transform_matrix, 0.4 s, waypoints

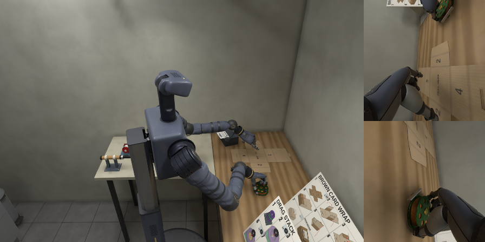R 569 -45 17, 20 -49 -85, 93 37 1, 49, tips 15 2 125, 15 90 126, 6 44 69, -10 40 61, -21 39 55. L 659 283 93, 46 27 -85, -48 88 1, 72, tips 15 12 123, 15 -106 124, 6 -43 75, -10 -41 67, -22 -39 60. Base. Camera -97 -982 1192, 18 83 -52, 97 -25 -6
right matrix: -0.305 0.931 0.202 0.569 0.789 0.366 -0.494 -0.045 -0.533 0.009 -0.846 0.017; gripper: 0.049; thumb: 0.015 0.002 0.125; index: 0.015 0.090 0.126; middle: 0.006 0.044 0.069; ring: -0.010 0.040 0.061; little: -0.021 0.039 0.055
left matrix: -0.745 -0.483 0.460 0.659 -0.404 0.876 0.265 0.283 -0.531 0.011 -0.847 0.093; gripper: 0.072; thumb: 0.015 0.012 0.123; index: 0.015 -0.106 0.124; middle: 0.006 -0.043 0.075; ring: -0.010 -0.041 0.067; little: -0.022 -0.039 0.060
base: 0.000 0.000 0.000

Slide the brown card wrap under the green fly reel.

right matrix: -0.305 0.931 0.201 0.569 0.789 0.365 -0.494 -0.046 -0.533 0.008 -0.846 0.030; gripper: 0.035; thumb: 0.016 0.022 0.125; index: 0.016 0.070 0.126; middle: 0.006 0.044 0.065; ring: -0.009 0.041 0.057; little: -0.021 0.040 0.052
left matrix: -0.747 -0.480 0.461 0.676 -0.401 0.877 0.263 0.290 -0.531 0.012 -0.847 0.078; gripper: 0.071; index: 0.016 -0.106 0.124; little: -0.021 -0.039 0.060
base: 0.000 0.000 -0.001
